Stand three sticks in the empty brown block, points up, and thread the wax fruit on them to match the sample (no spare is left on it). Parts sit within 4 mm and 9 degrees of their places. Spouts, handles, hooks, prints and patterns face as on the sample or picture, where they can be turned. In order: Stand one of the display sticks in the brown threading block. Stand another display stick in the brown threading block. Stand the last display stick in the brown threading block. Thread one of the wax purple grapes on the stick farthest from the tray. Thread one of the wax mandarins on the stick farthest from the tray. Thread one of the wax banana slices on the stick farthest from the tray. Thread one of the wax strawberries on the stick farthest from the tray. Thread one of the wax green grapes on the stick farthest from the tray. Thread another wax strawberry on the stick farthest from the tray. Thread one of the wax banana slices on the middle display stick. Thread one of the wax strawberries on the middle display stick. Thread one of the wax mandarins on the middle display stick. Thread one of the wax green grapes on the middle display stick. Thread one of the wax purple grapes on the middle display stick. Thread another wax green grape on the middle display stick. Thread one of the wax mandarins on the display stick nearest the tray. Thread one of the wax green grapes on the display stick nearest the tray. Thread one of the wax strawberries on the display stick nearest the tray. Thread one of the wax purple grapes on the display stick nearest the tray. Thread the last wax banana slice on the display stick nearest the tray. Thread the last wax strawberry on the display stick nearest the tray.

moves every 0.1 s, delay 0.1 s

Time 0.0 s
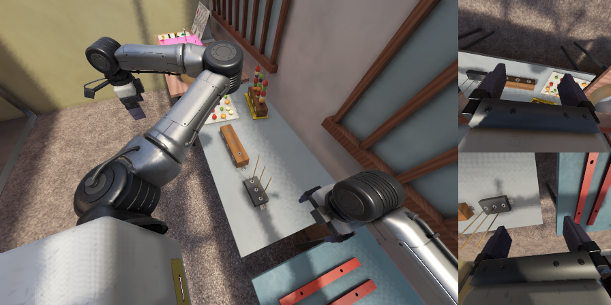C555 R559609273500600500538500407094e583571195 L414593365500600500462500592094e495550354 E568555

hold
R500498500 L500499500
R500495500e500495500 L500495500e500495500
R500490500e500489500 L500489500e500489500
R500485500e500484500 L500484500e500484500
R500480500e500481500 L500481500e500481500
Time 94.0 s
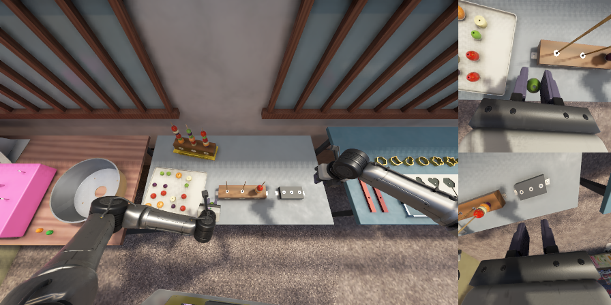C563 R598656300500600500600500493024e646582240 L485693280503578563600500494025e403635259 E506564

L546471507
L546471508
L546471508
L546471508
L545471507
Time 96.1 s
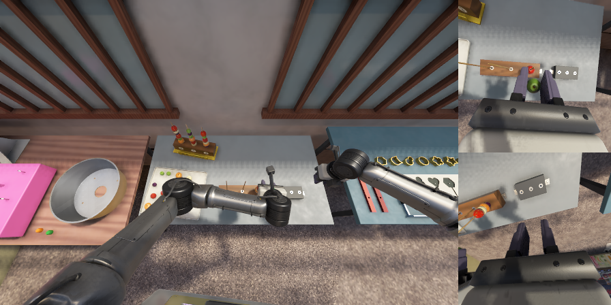C563 R598656300500600500600500493024e646582240 L542658296503578563600500494025e460632275 E506564

L501502518
L501503511
L501505505
L501507501
L500513499
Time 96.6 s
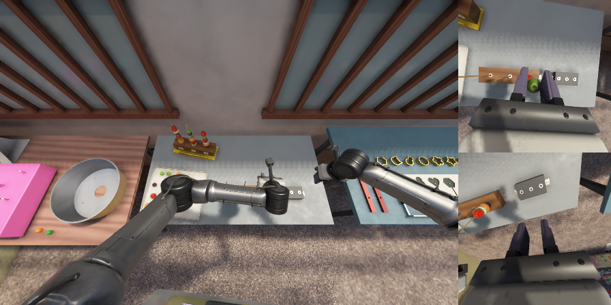C563 R598656300500600500600500493024e646582240 L543660303503578563600500494025e460630277 E506564

L500520499
L500530499
L500538500
L500541500
L500539499
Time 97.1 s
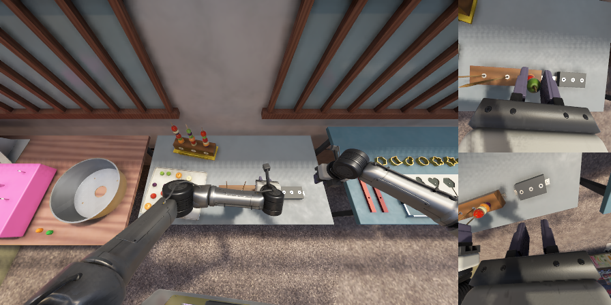C563 R598656300500600500600500493024e646582240 L543676303503578563600501494025e460634274 E506564

L500529499
L500517500
L500507500
L500502500
hold
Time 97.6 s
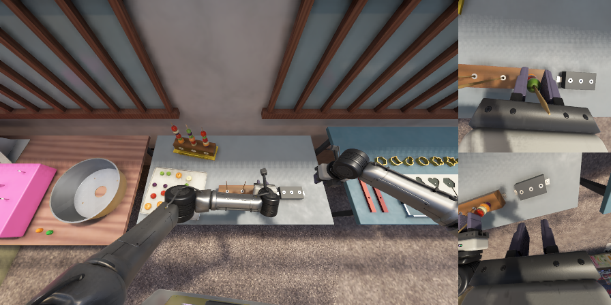C563 R598656300500600500600500493024e646582240 L543687302503578563600500494025e461637270 E506564

hold
L500500500500500500511
hold
hold
hold
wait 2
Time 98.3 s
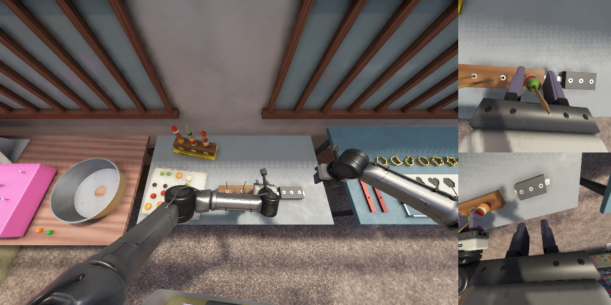C563 R598656300500600500600500493024e646582240 L543687302503578563600500494036e461637270 E506564

L500499499
L499498492
L498498482
L495498469
L491498463500500500507
L480502470
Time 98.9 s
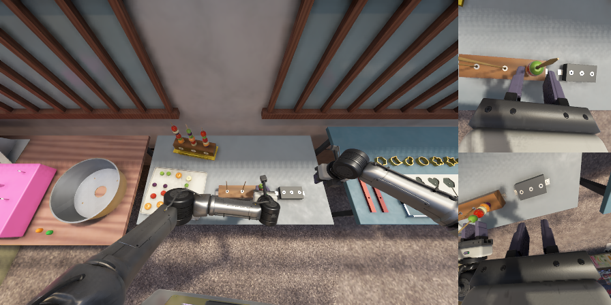C563 R598656300500600500600500493024e646582240 L542686293504578563600500494036e460639267 E506564

L468506481
L457511492
L452513497
L449514499
L449514500
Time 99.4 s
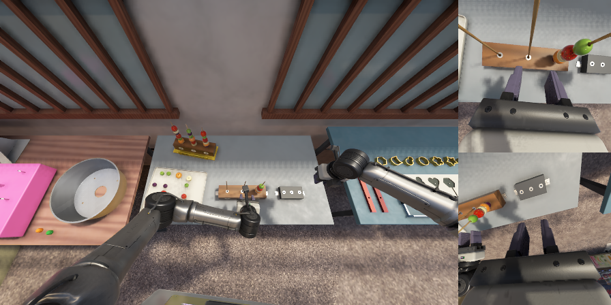C563 R598656300500600500600500493024e646582240 L522690285504578563600500494043e442642264 E506564

L449514500
L449514499
L449514498
L450514498
L450515497
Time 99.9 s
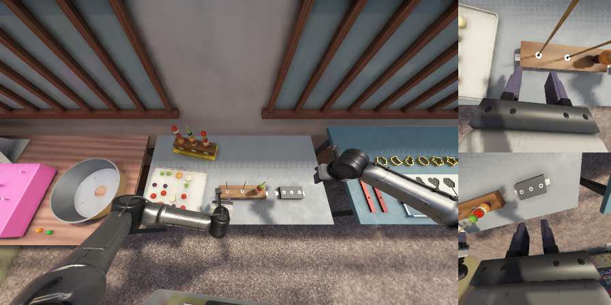C563 R598656300500600500600500493024e646582240 L494698283504578563600500494043e416640261 E506564

L450515497e459485491
L449514497e461483491
L449513497e462483489
L449514496e464483487
L450514496
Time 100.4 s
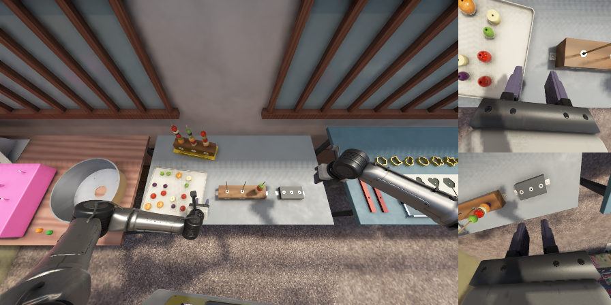C563 R598656300500600500600500493024e646582240 L466705280504578563600500494043e394632254 E506564

L450514496
L451514496
L459513497
L469513498
L483512499
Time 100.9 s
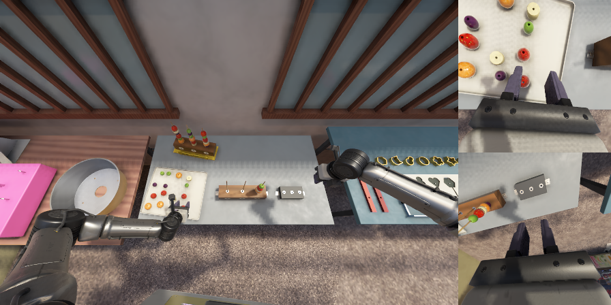C563 R598656300500600500600500493024e646582240 L441713278504578563600500494043e379623246 E506564

L492510499
L498506500
L499504500
hold
hold
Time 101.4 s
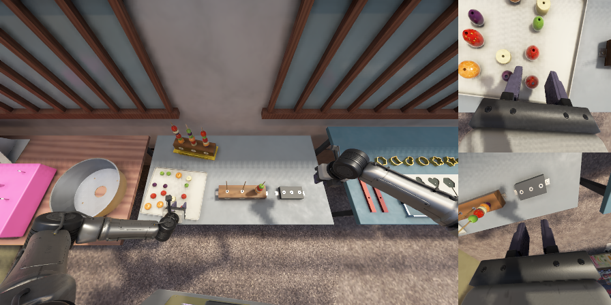C563 R598656300500600500600500493024e646582240 L437717277503578563600500494043e378623245 E506564

hold
L501507500
L501514500
L501519500
L500521500e512511502
L500518500
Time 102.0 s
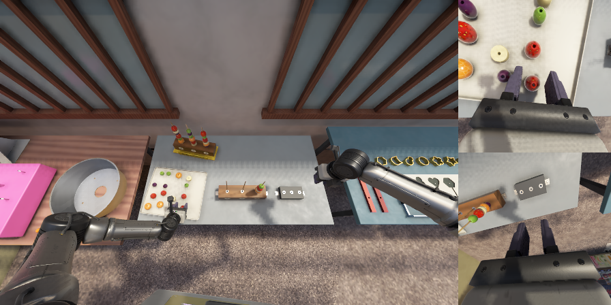C563 R598656300500600500600500493024e646582240 L438723277503578563600500494043e381626244 E506564

L500512501
L499506500
hold
hold
L500500500500500500486
hold
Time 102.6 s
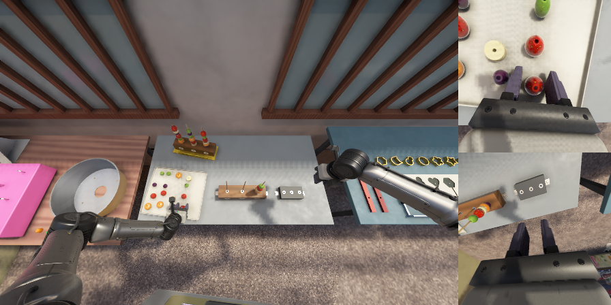C563 R598656300500600500600500493024e646582240 L438728278503578563600500494043e384629245 E506564

hold
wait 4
L500500500500500500496
hold
hold
L500490500
